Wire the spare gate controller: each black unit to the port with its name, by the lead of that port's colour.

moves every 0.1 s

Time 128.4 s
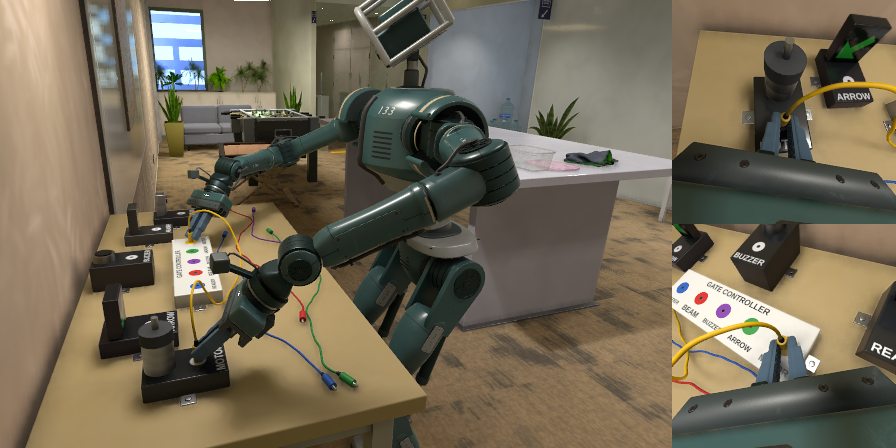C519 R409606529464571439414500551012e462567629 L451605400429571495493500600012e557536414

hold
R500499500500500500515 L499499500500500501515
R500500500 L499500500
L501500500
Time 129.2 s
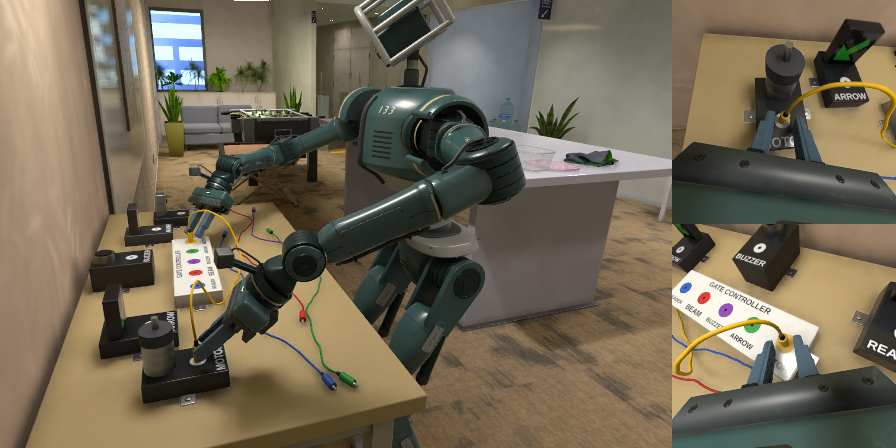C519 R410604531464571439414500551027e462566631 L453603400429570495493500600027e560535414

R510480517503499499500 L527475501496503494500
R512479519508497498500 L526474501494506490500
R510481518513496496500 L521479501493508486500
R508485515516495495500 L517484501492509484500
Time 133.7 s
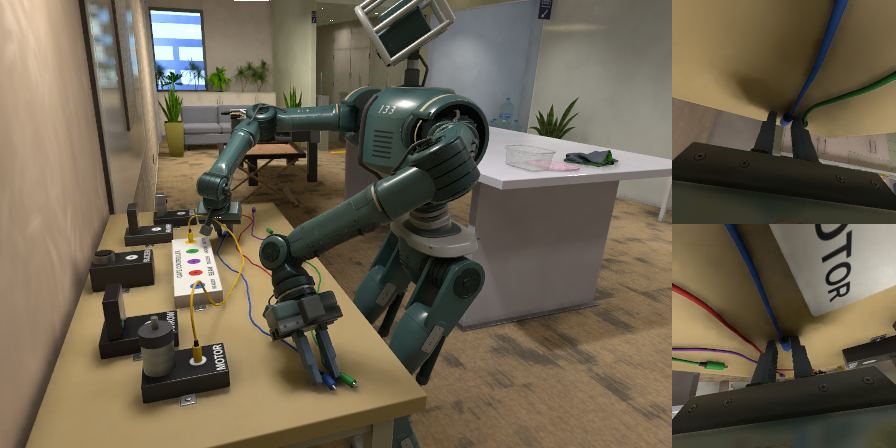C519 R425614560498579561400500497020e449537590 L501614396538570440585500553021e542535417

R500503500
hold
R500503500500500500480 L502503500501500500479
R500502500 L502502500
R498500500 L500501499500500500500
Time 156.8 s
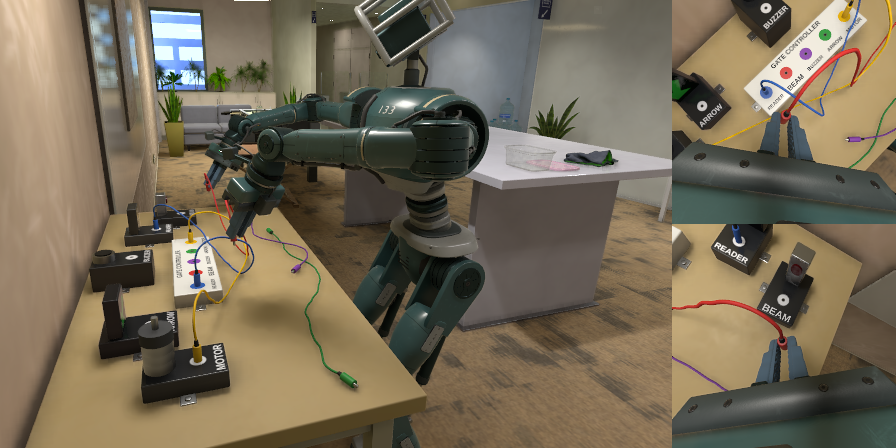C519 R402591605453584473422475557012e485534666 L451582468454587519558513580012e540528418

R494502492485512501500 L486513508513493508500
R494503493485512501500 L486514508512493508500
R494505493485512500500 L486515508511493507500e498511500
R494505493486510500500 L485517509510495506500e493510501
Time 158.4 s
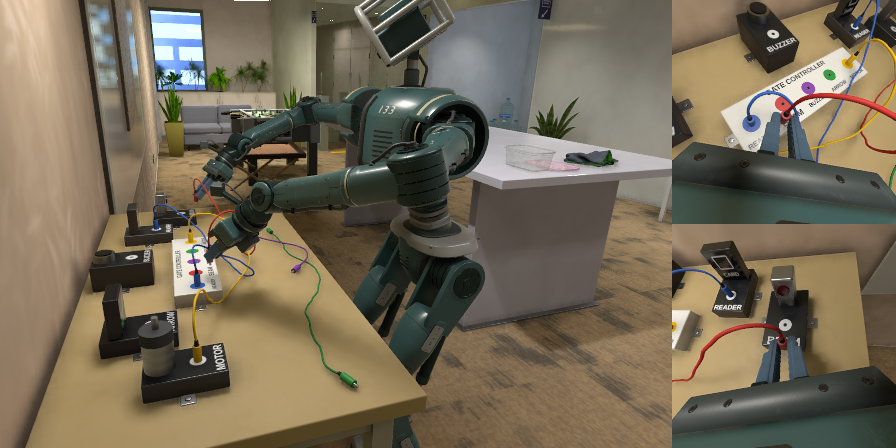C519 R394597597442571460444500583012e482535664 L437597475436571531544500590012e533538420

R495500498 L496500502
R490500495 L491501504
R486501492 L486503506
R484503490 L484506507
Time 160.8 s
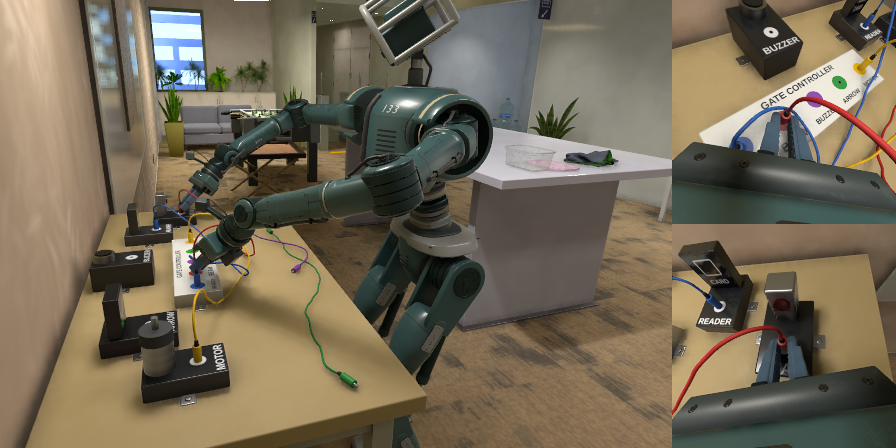C519 R383605591440569459444500583012e470538653 L427606479435569532544500590012e523545426

L502536499
hold
R502532504 L502534499
R502522502503500494500 L501523499498499493500
R501511501502500496500 L501512500498500495500
R500504500501500498500 L500505500498500497500
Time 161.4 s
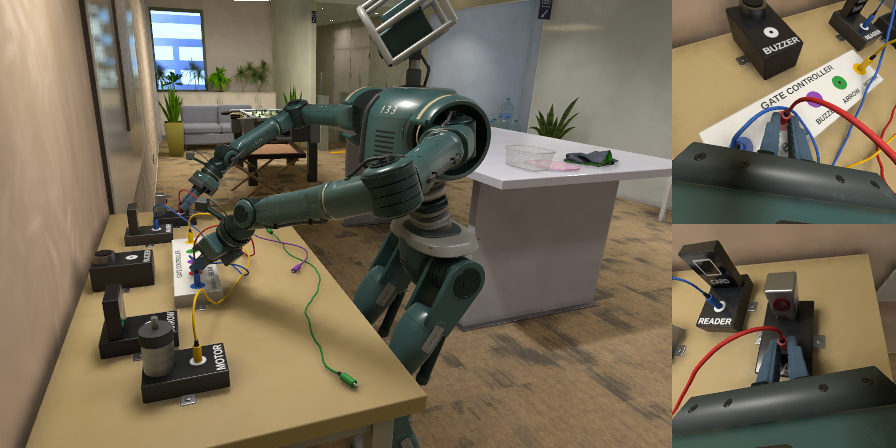C519 R383605591441570460444500583012e471538654 L427606479436569532544499590012e524545426

R500499500501500499500 L500500500499500498500
R500498500 L499499500
R500498500500500500500
hold
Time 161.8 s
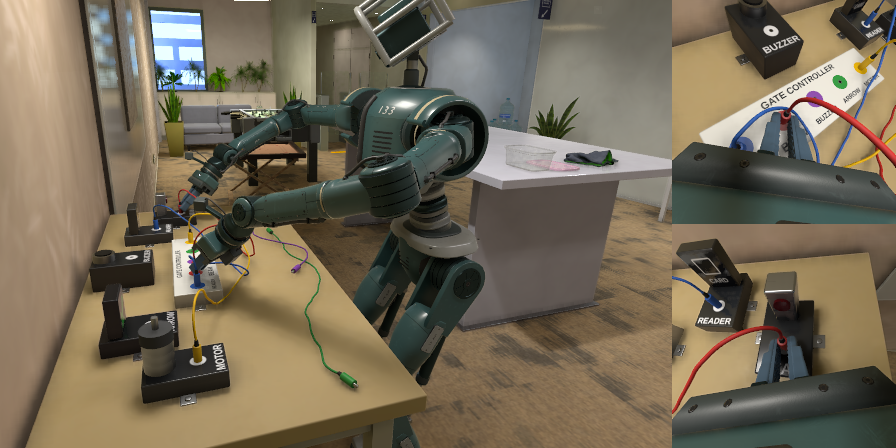C519 R383605591441571460444500583012e471537655 L427606479437571532544499590012e524544426

hold
R500499500500500500515 L500500500500500501515
R500500500
R501501501
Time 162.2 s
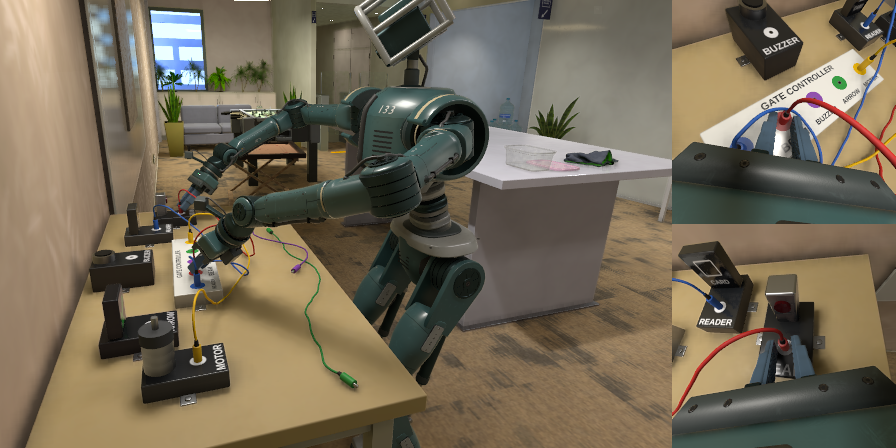C519 R383604591441570460444500583026e471537655 L427605479436570532544500590024e524544425

R502501501 L502500500
R504496503 L505496498e503493497
R507491505 L509489495e508491494
R513484509501499500500 L516481491498501499500e515486490
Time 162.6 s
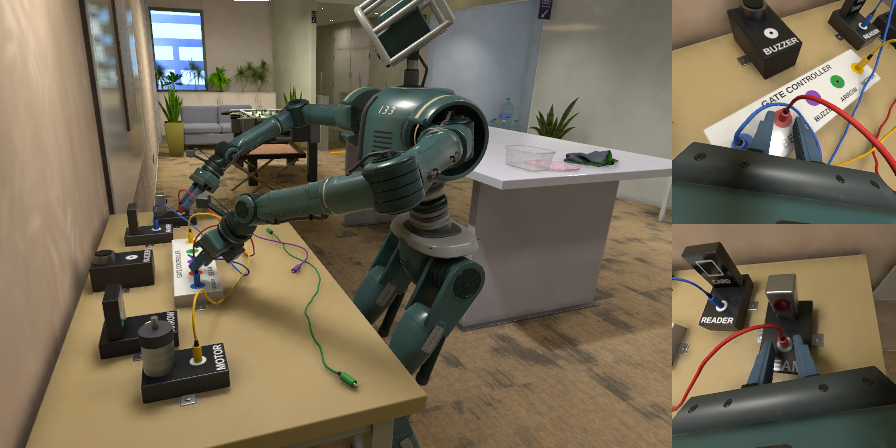C519 R385603592441571460444500583027e473537657 L429603478436570532544500590027e525542424

R519478512503498499500 L523475488496503498500
R521476514507496497500 L525473487491506496500
R519478513511493495500 L522475489487508495500
R516481511514491493500 L518480491485510494500
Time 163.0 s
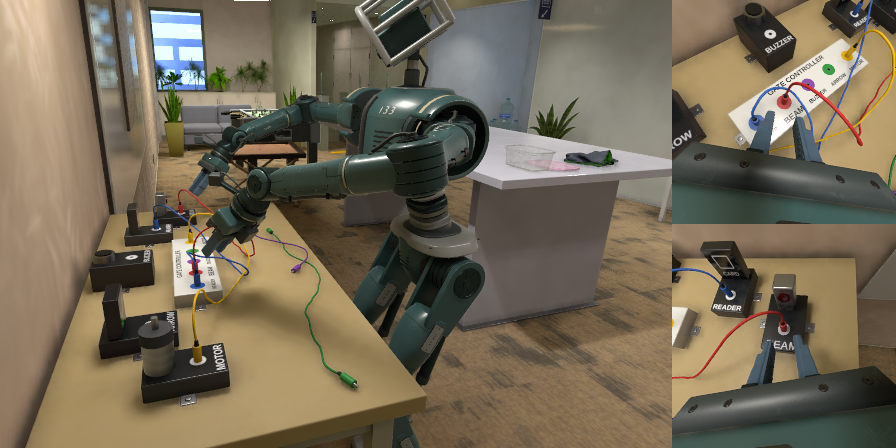C519 R393593598446576464439495579027e480534663 L439592474442577528551508586027e533534420

R513485509515491493500 L516484492485511493500
R512486508515492493500 L515484492485511493500
R512487508515492493500 L514484493485510494500
R512487508515492493500 L515485495485510494500
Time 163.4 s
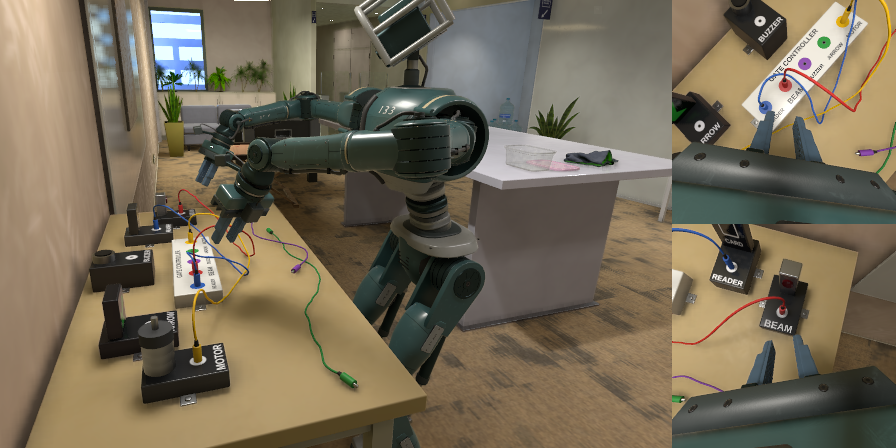C519 R399586602459588476429485569027e479531662 L446585470454587518565520573027e533527420

R513488509515492493500 L516486497485510494500
R513488509515492494500 L517488501485510494500
R514489509514492494500e495490495 L518490505485510494500
R515492509514492493500 L518493510485510494500
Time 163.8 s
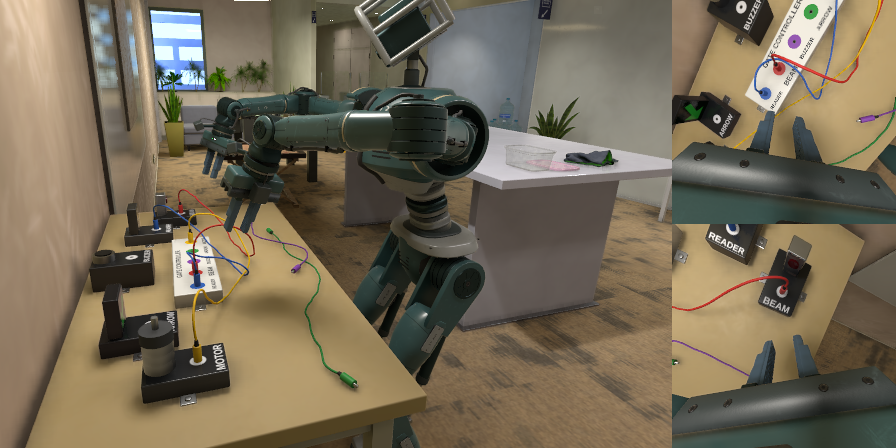C519 R404581605469595491420479556027e477528660 L453579471463593505577528557027e531521422

R516494510515492493500 L518496513485510494500
R517497511515492493500 L517499515485511493500
R517500510515492493500 L515501517485511493500e479483517
R517503510514492493500 L515504518485510494500
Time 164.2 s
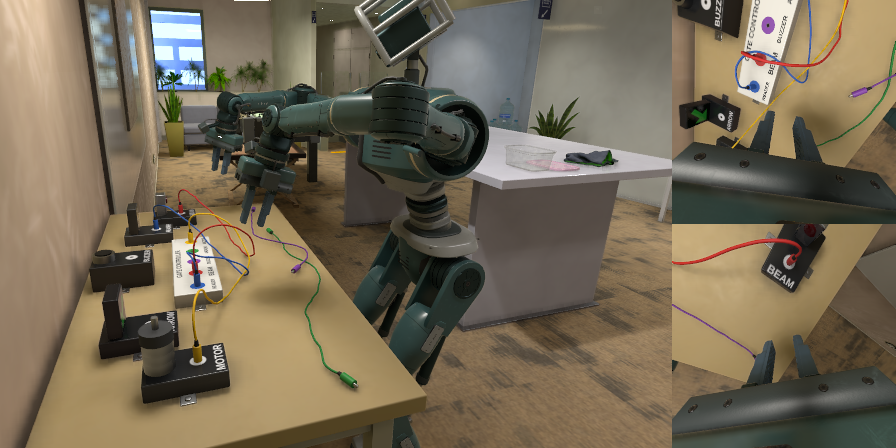C519 R412579609479597509412477541027e475525658 L460578477472595489588530538027e524515427

R517505510514492494500 L515505517485510494500
R517507509514492494500 L514506517485510494500
R516509508515492493500 L513507517485510494500
R515510509515492493500 L513509517485510494500
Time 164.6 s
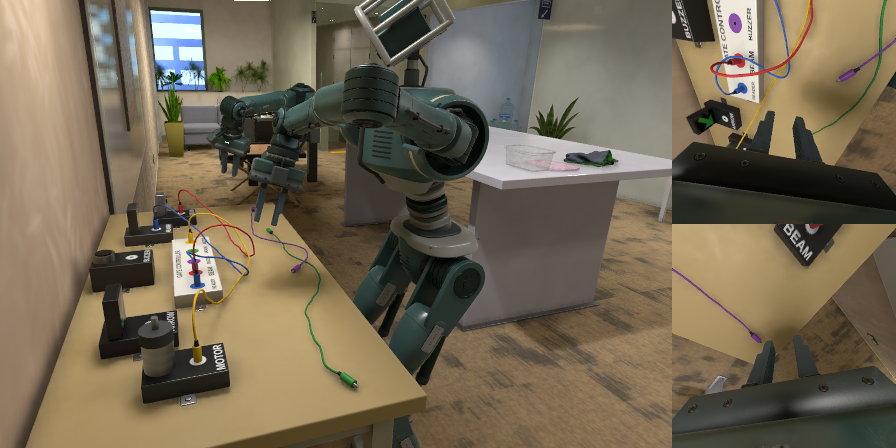C519 R419582613485595527406478525027e474525657 L466581484478593471594528518027e514510437

R516511509514492493500 L514510516485510494500
R516511509514491493500 L514511516485510494500
R516511508515492493500 L513511516486510494500
R515511508515492493500 L513511516486511493500
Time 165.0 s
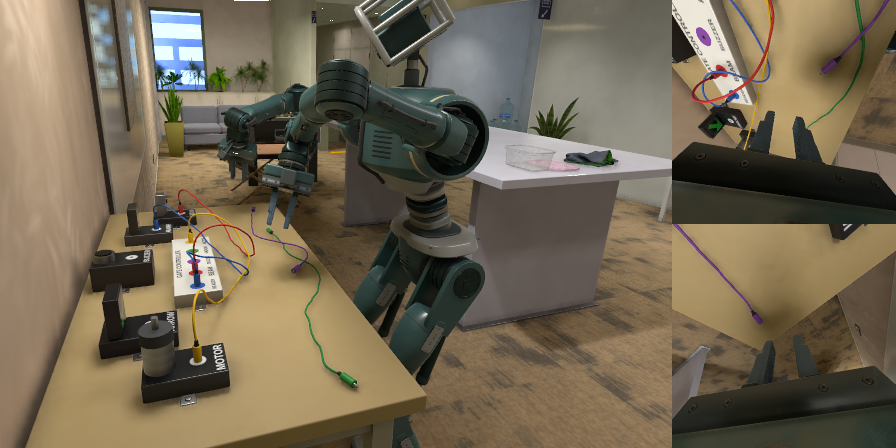C519 R425586617490588546402485509027e471525654 L471585491480587455598521498027e503509450

R514512508514492493500 L513512515485510493500
R514513508513492494500e492499491 L512513515485510494500
R514515507513492494500 L512516515486510495500
R512517507512493495500 L511520513488509495500
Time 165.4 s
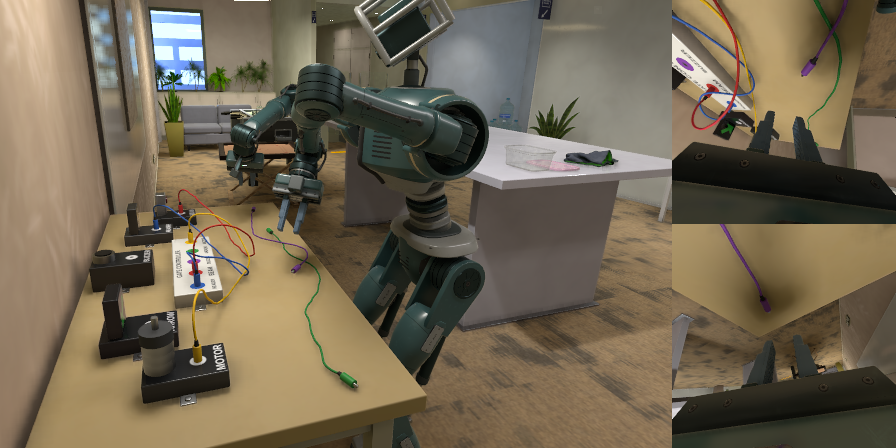C519 R431592620491578562400493495027e467525650 L477590498480577440597509479027e494511466

R511521506510494495500 L509523511489508495500
R508522504507496496500 L506525508492506496500
R506521502504498498500 L504524505496503498500
R503517501 L502519502
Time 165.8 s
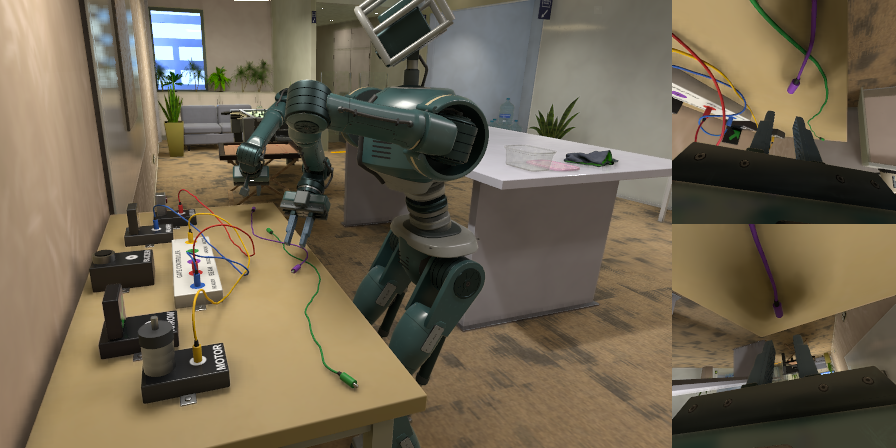C519 R435601622491571570401500488027e464528647 L479600501479571433596500470027e489519477

R501511501 L501513501500500500500
R501505501 L500507501
R501502500 L500502500
hold
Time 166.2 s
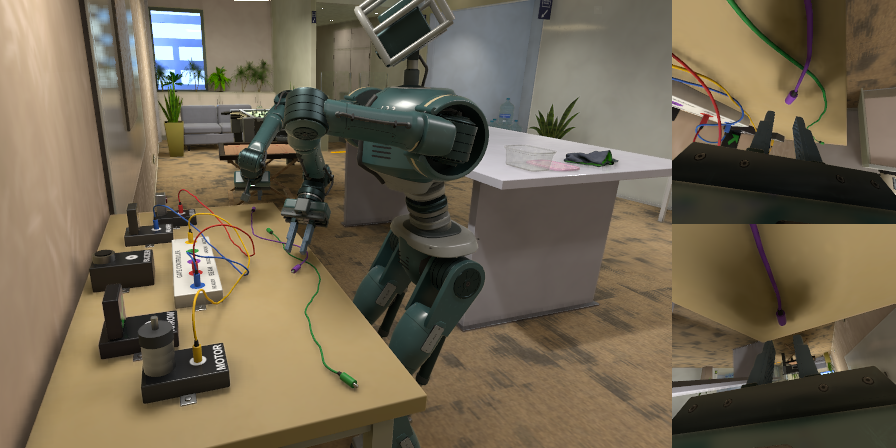C519 R435604623491571570401499488027e464530646 L479604502479571432596500470027e488521478

hold
hold
R499503500500501500500 L500503498500501500500
R498508500500502500500 L501507495500502500500
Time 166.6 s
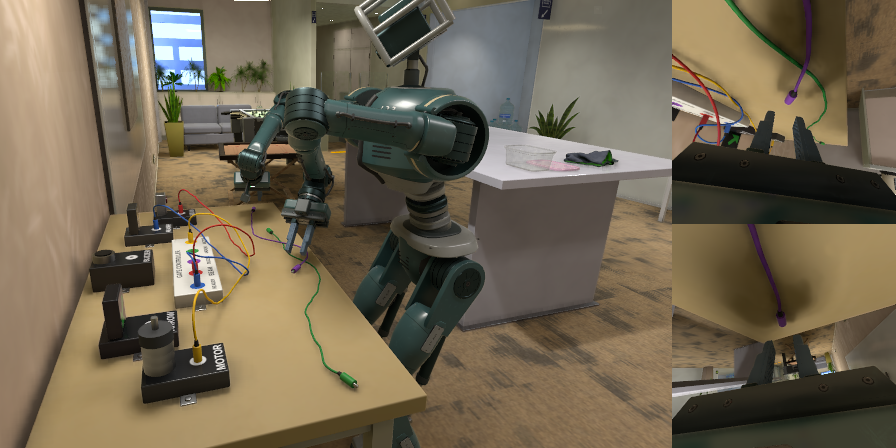C519 R435605623492571570401499489027e463530646 L480605501478571433595501469027e488522478

R498512500501504499500 L502511494500504500500
R499514500501506499500 L501514496500505499500
R499514500500505500500 L501515497500505499500
R500514500500504500500 L500514499500503500500
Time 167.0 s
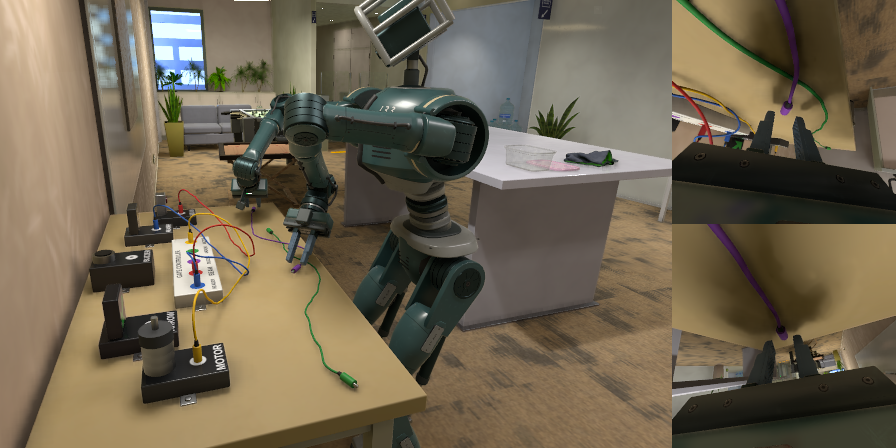C519 R434611623497571571400500496027e461532643 L480610499474571434593500463027e488524477

R500511500 L501511500
R500509500 L500509500
R500506500 L500506499
R500504500 L500504500
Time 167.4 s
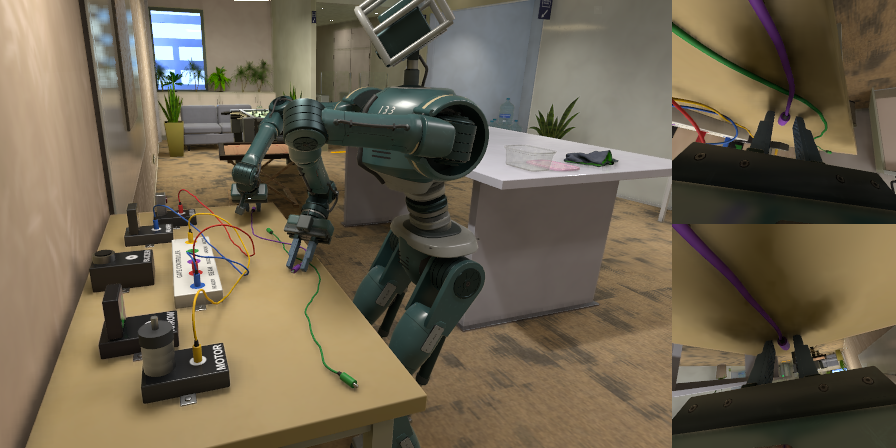C519 R434614623498570571400500497027e460534642 L480614499474571434593500463027e487527478

R500503500
hold
hold
R500501500499500500474 L500501501500501500473
R500500500
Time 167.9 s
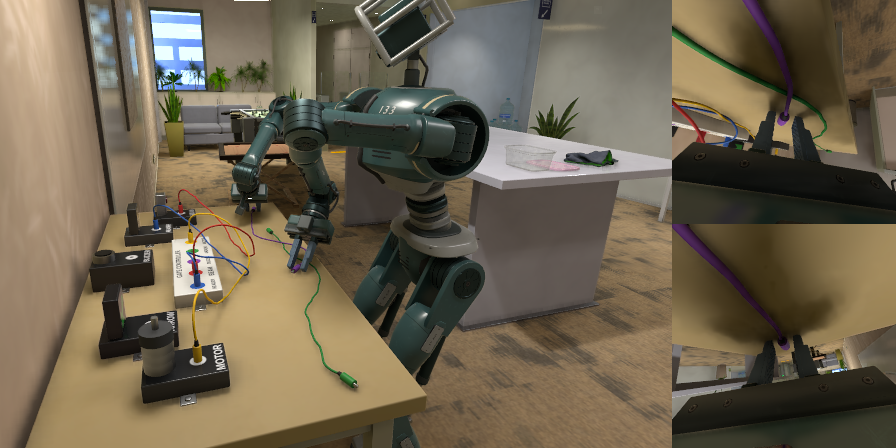C519 R434614623498570571400500497022e460534641 L480614499473570434593500462020e487527479

L499501501501500500500
hold
hold
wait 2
R499494499 L497494500
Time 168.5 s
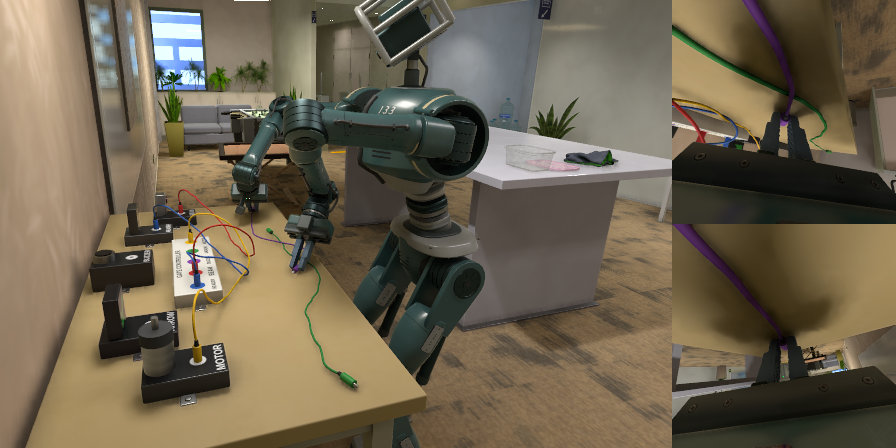C519 R434614623498571571400500497012e460534642 L480614499474570434593500463012e487527479

R499486497 L496486499501500500500
R498476494499500500500 L494475498504497501500
R497468491498500500500 L493469498507495503500
R496461488496501501500 L492469498511492504500
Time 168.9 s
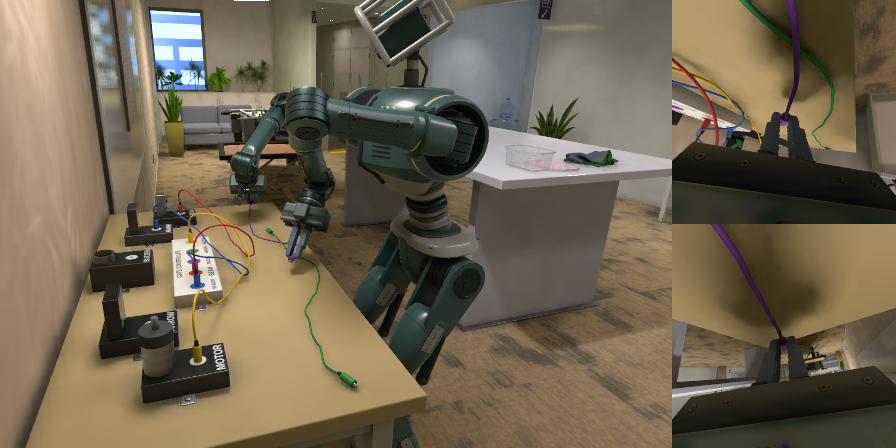C519 R433604620498572569400500497012e461531643 L478604499474574437594504466012e489520473

R495459484493502501500e505481504 L493473498513490505500e513478472
R492462476489502502500 L492477499514489505500
R489467468486503502500 L493480498515489505500
R487476463485503502500 L493482497515489505500
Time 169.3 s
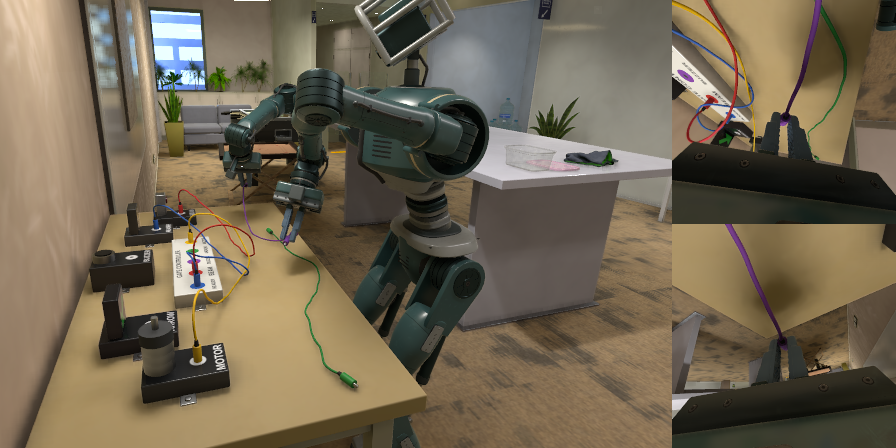C519 R431589611498582558400497500012e463524644 L475594498477583450597516483012e495512461

R486481459484503503500 L491482496515489506500
R486487459484504503500 L490483495514490506500
R486489458483504503500 L489484494515490505500
R486491457483503503500 L487486493515489505500
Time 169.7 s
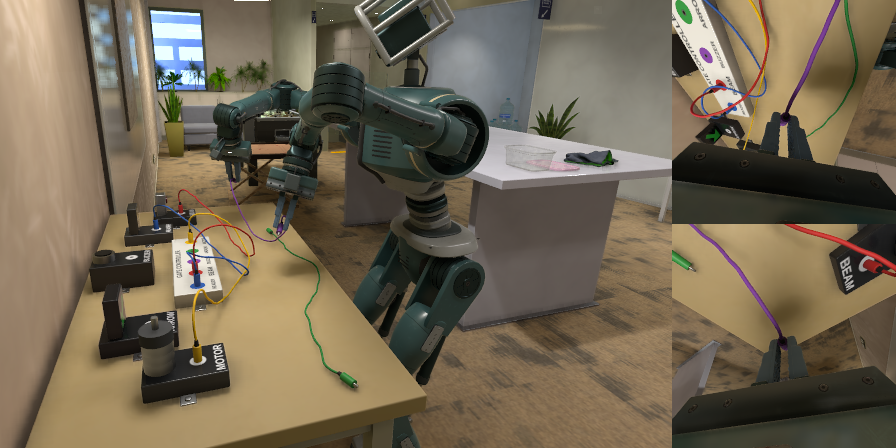C519 R425582593497593537400494507012e460521639 L471587496476591465596526503012e504510448

R486493457483503503500e494496488 L486487492515489505500
R486495456483503503500 L485488492514489506500
R486495457483504504500 L485489491514490506500
R486496457483504503500 L485491491515490505500
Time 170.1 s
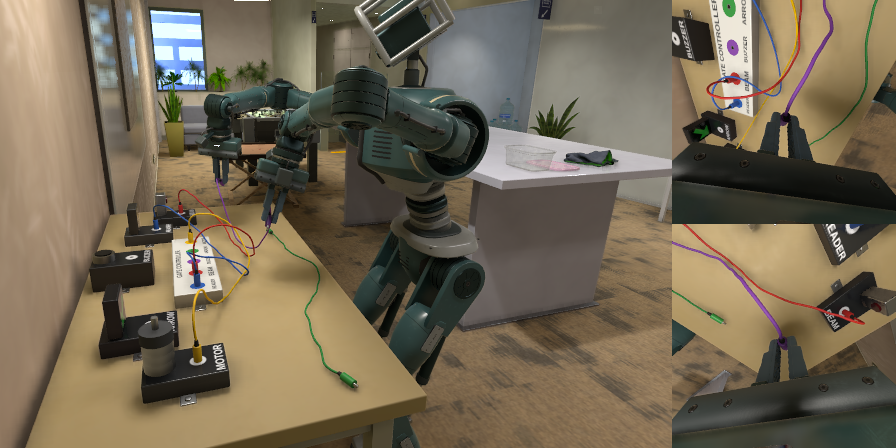C519 R419579574494599513401492513012e457521633 L465582492473594481592531525012e512512438

R486496457483503503500 L484492490515490505500
R485497456483503503500 L483494490515489506500
R485497456482503503500 L483495490515489506500e517507485
R486499456482503503500 L483497491515489505500
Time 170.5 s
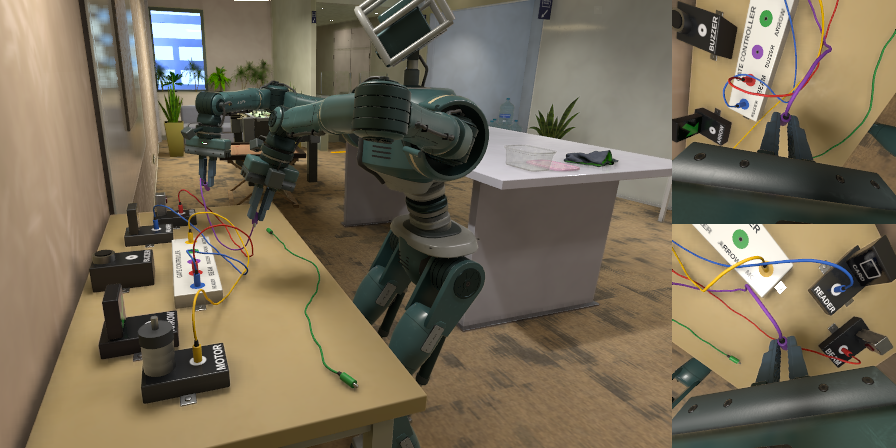C519 R413578555491599488402493520012e454523628 L458579488467594497583531546012e520516430

R486499457483504504500 L482499491515490505500
R486500456483504504500 L481502493515490506500
R486499456483503503500 L481504494515489506500
R486500457483503503500e495508486 L482507497515489506500
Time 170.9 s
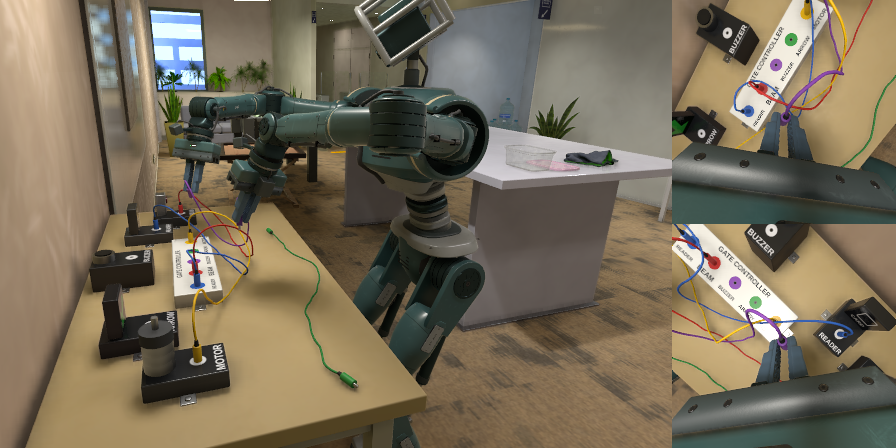C519 R407578537485593465404494527012e451528622 L450580485458590512572525564012e525521425

R486500456483503503500 L483510500515490505500
R486501456483503503500 L485512502514490505500
R485503455483504503500 L485513503514489505500
R485507456485503503500 L486513505515489506500
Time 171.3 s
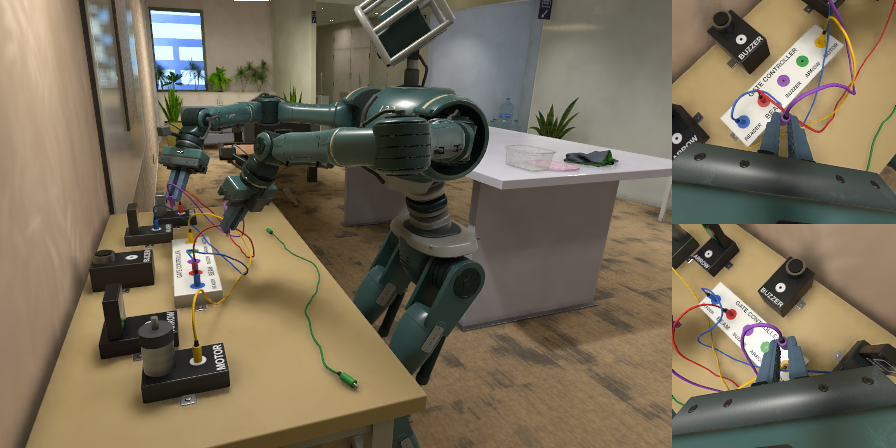C519 R401578518479581445405498532012e449533614 L443585485449583523559515579012e527529423

R486512458488502503500 L486514506515490506500
R487517465491502502500 L486516507513491505500
R489520472494502502500 L485518508511492504500
R492520479 L484518509509494503500e491516506
